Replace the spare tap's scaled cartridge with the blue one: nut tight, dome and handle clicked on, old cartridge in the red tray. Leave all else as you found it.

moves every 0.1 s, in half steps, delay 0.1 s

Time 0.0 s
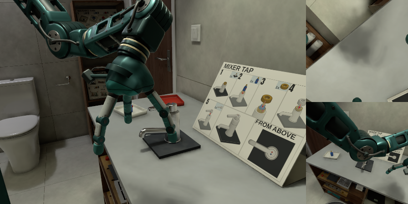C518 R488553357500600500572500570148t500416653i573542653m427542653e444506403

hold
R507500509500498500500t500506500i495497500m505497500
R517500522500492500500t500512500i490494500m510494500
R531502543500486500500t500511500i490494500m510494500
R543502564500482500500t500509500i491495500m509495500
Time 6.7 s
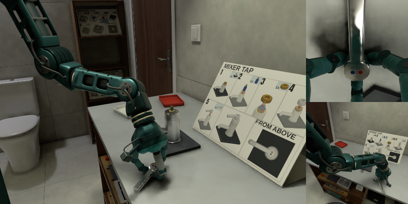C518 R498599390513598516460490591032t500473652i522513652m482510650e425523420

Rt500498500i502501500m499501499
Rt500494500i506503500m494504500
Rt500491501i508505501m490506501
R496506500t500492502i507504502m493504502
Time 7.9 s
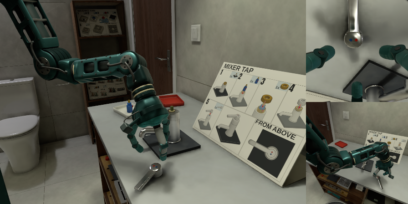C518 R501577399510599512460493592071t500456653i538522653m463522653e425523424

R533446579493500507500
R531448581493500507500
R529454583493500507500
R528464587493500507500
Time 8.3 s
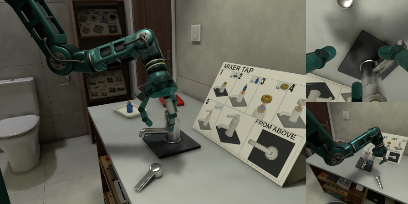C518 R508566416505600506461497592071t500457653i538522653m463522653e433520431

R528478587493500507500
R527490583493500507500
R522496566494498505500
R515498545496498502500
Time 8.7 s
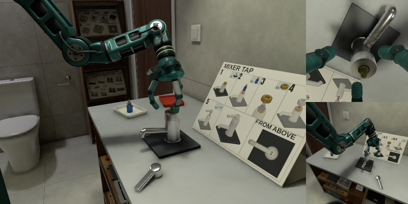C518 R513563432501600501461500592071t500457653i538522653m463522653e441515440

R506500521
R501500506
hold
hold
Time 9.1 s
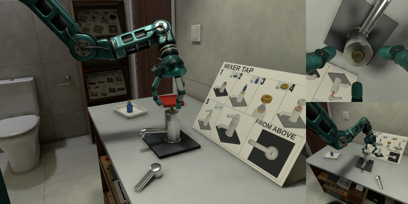C518 R514562436500600500460501592071t500457653i538522653m463522653e443514441

R502518504t500502500i498499500m502499500
R503536508t500504499i496498499m504498499
R503542508t500509498i489494497m511494497
R500542504t500501500i499499500m501500500
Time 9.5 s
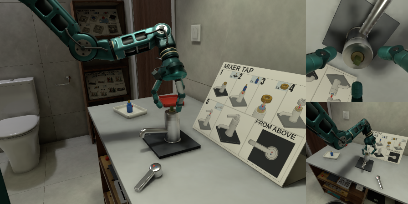C518 R515568437500600500460500592065t500459652i535520652m465520652e443513442

R500540500
R500534500t500496501
R500518500
R500506500
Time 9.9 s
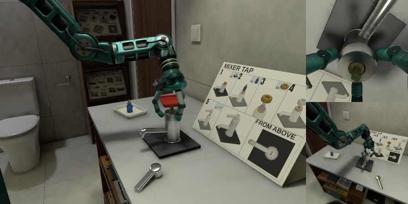C518 R515576437500600500460500592064t500459653i535520653m465520652e443513442

hold
Rt500503500i497498500m502499500
Rt500509500i493496500m507496500
Rt500506500i496497500m505497500
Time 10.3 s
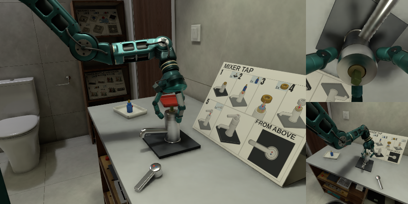C518 R515576437500600500460500592062t500461653i534519653m466520652e443513442

Rt500508498i490494497m511494497
Rt500518493i477487490m521488491
Rt500528488i465480481m531482482
Rt500528487i465480480
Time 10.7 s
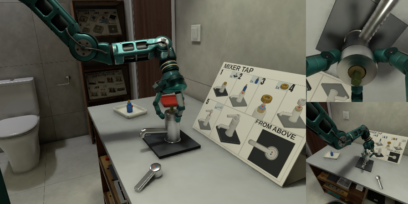C518 R515576437500600500460500592047t500466652i530517652m477513650e443514442

Rm525485485
Rt500527488
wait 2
R500482502
R500468502
R500454502
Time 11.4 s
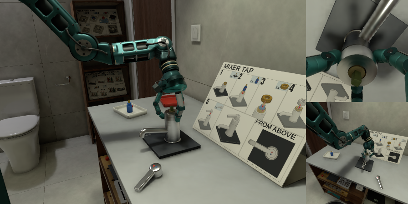C518 R515574437500600500460500592046t500466652i529517652m477513649e443514442

R498456502
R500458502
R498462500500502502500
R483470508
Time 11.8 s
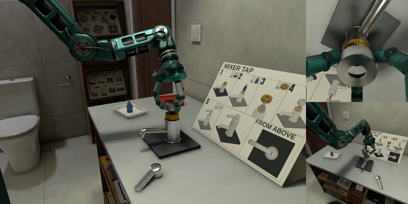C518 R515565438501600500460500592046t500466652i529517652m477513649e443513442

R462482516
R435494529
R418504537
R414524540
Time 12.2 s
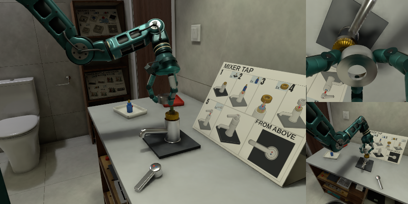C518 R502562443500600500461500592046t500466652i529517652m477513649e433519443

R418542539
R426556537
R431564534
R433568532
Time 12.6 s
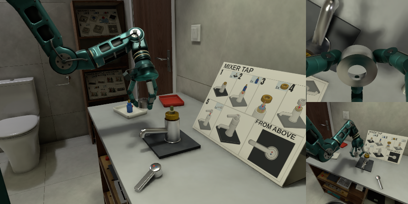C518 R487571451500600500461500592046t500466652i529517652m477513649e418525443

R437572527
R454580517
R471588509
R488576503
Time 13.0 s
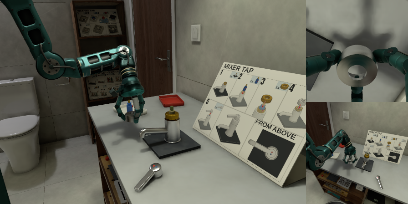C518 R475588455500600500461500592046t500466652i529517652m477513649e410528441

R498558500
R502538502
R500524500t500521492i473484487m520489490
R498512500t500507498i490494497m507496497
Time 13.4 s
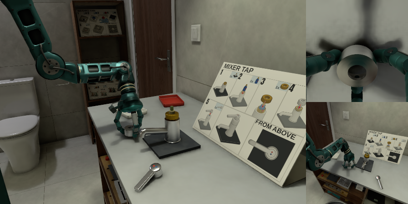C518 R475600456500600500461500592046t500466652i529517652m477513649e411527442

R498508500t500499500i500500501m500500501
Rt500499500i501501500m499500500
Rt500499500i502501501m499501500
R498508500t500498500i503502501m499501499
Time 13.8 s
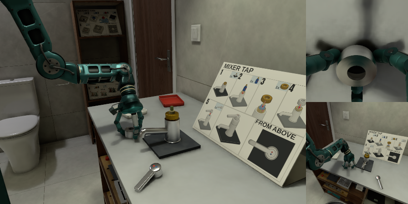C518 R475600456500600500461500592050t500464652i530517651m475514650e411527442

Rt500495500i505503501m494503500
Rt500493500i507504501m491505501
Rt500495501i506504502m494504502
R498490500t500496501i507504502
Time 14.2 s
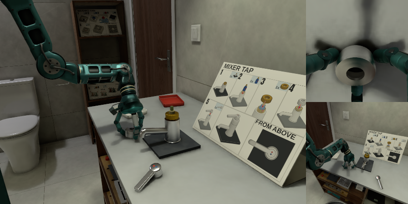C518 R475600456500600500461500592058t500460651i531518651m469518651e411527442

R498470498i508504502m498501501
R508440497500502500500t500501501i502501501m499501501
R515416494500506500500t500503500i499499500
R535410486500512500500i497498500m499501501
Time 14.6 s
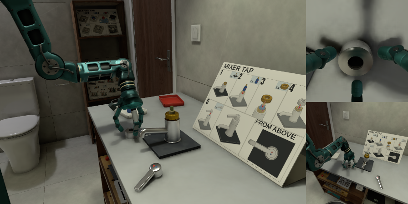C518 R476591455500600500462500593066t500458653i537521653m467519652e411527442

R554416478500518500500
R569420472500524500500
R575426467500528502500
R574440463500530502500
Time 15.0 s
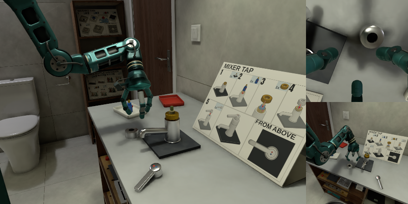C518 R490571449500600501479499598063t500460652i535520653m466520653e425523444

R572452462498534500500
R566466464498536500500
R563480469500536500500
R557492473500536498500
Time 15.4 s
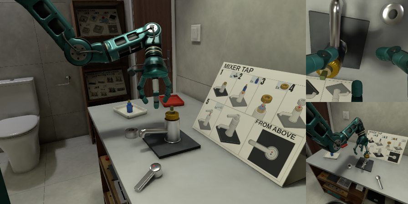C518 R503563443499600500502500600063t500460652i534520653m466520653e443513444

R552498476500534498500
R540498479500526500500
R526498485500518500500
R513498490498510498500
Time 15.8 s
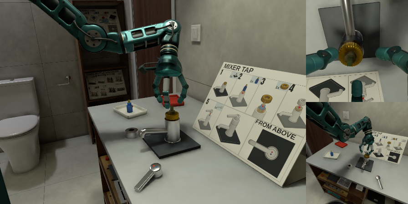C518 R514563437499600501526500597063t500460652i534520653m466520653e454504443

hold
R498500502500500500500
hold
R500502500t500501501i498499500m502499500
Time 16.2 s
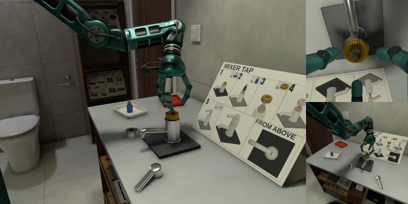C518 R514562437500600500528500596063t500460652i534520653m466520653e454504443

R502514496500502500500t500502500i496498499m503498499
R499532494500504500500t500508498i488493497m511493497
R500540496500504500500t500502500i498499500m502499500
R500542498i502501501m498501501
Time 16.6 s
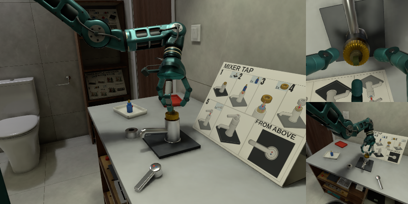C518 R514568436500600500530500596048t500466651i527516651m473516651e455503443

R500540500500502500500i505503501
R500536500
R500522500
R500508500
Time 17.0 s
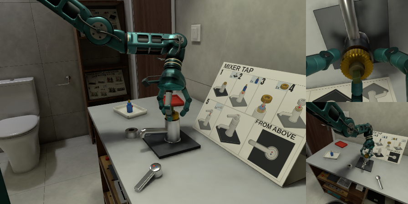C518 R514576436499600500531500595057t500463653i532518652m468518653e457501443

hold
Rt500502500i499499500m502499500
Rt500508500i494496500m507496500
Rt500508500i493496500
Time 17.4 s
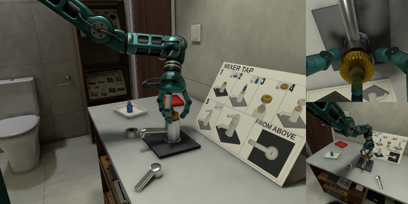C518 R514576436500600500531500595049t500468653i529517652m472516653e457501443

Rt500508498i490495497m510494497
Rt500504498i495497498m505497498
Rt500507498i492496498m507496498
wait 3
R500502500500484500500
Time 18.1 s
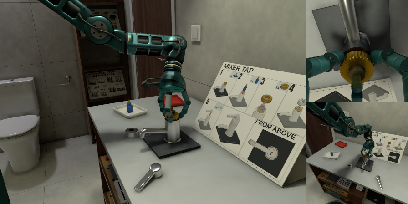C518 R514576436500600500531500595043t500470653i526515652m475514652e457501443

R500502500500468500500
R500502500500460500500t500507498i492495497m506496498
R500504500500456500500t500508497i491494496m507496497
R500504500500438500500t500509497i489493496m508495497
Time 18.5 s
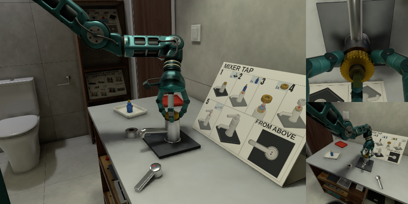C518 R514575436500600500508500600042t500470653i526515652m476514652e451507442

R500504500500418500500
R500504500500408500500t500510496i487492495m510494496
R500504500500408498500t500511496i486491495m511494496
R500504500500408498500t500512496i485490494m512493495
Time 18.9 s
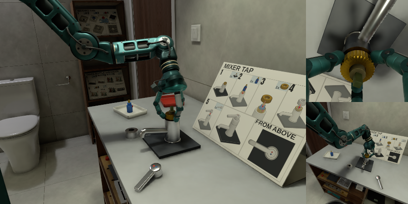C518 R514575436499600501451499587042t500471652i526515652m476514652e440516440

R500504500500408498500t500513496i484490494m513492495
R500504498500408498500t500514495i483489493m514492494
R502504498500414498500t500511497i487491495m511494496
R502504498500444498500t500504499i496497499m504498499
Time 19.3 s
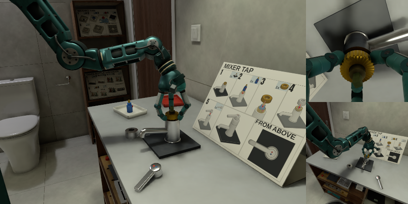C518 R514575436499600500407499537041t500471652i526515652m476514652e432520436

R502504498500478498500t500499500i501500500m499500500
R502504498500494500500t500498500i501501500m499501500
R502502498500504500500t500498500i501501500m499501500
R502502500500542500500t500497500i502501500m498501500
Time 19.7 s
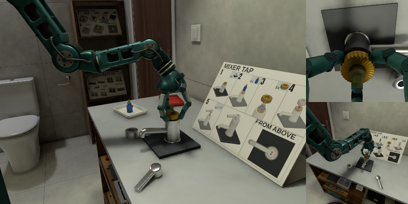C518 R514575436500600500402500521045t500469652i528516652m474515652e431521435

R500502500500582500500t500496500i503502500m497502500
R502500500500604500500
R502500502500610500500i501501500
R502500502498610500500m499501500
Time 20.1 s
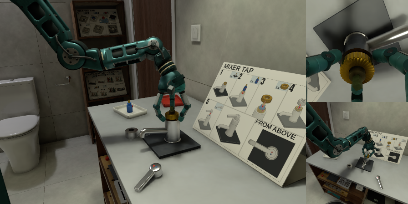C518 R514576436500600501432499574052t500465653i531518652m471517652e438517440

R502498500498610500500t500502500i498499500m501499500
R502498500500610500500t500505500i496498500m504498500
R500498500500606502500t500505500i496498500
R500498500500570502500t500501500i499500500m500500501
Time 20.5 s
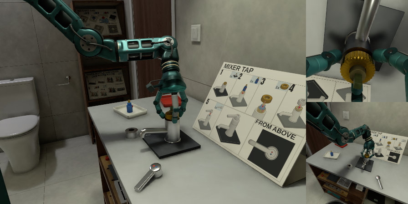C518 R514576436501600500518500598048t500468653i529517653m474515652e453504442

Rt500505498i493496498m505497498
R500502502500466500500
R500500502500416500500t500506499i492496498m507496498
R498500500500392500500t500506499i492495498
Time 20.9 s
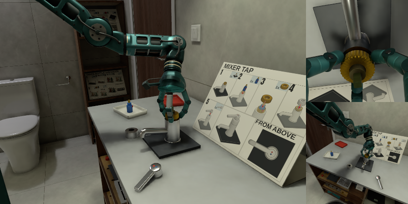C518 R515576436500600500510500600043t500469652i527516652m476514651e450507442

R498502500500388500500t500508498i492495498
R500502500500388500500i491494497m507496498
R500504498500388500500t500509497i490494496m508495497
R500502498502390498500t500510497i488493496
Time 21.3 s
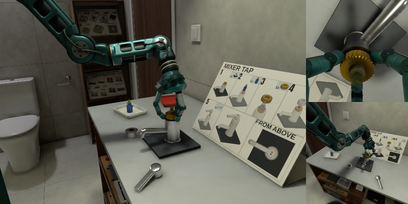C518 R514575436499600500433499575042t500470652i526515652m477514652e437518439

R500502498502394498500t500509497i489493496
R502502498500426496500t500504499i496497499m503498499
Rt500499500i501500500m499500500
R504502498500526500500t500498500i501501500
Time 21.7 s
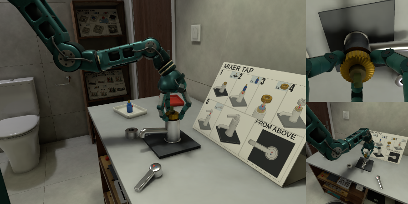C518 R514575436500600500402500522043t500470652i527515652m476514652e431521435

R502502498500574500500t500498500i502501500m499501500
R502500500500600500500t500498500i502501500m499501500
R502500500500608500500t500496500i503502500m498501500
R502500502500610500500m497501500
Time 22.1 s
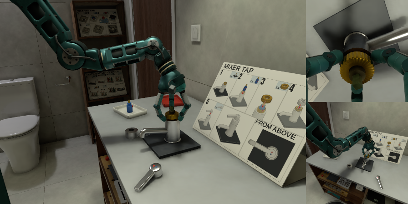C518 R514576436499600501437499577049t500467652i529517652m473516652e438517439

R502500502498610500500t500501500i499499500m499500500
R502498500498610500500t500505500i496498500m503499500
R502498500500610500500
R500498500500580500500t500501500m501499500
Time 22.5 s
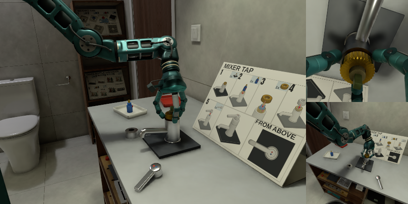C518 R514576436500600501515499599046t500469652i528516653m474515652e453505442

R500500500498536500500t500505498i493496497m506497498
R500500502500476500500t500506498i492495497m506496498
R500500502502424500500
R500500500500396500500t500506499i492495498
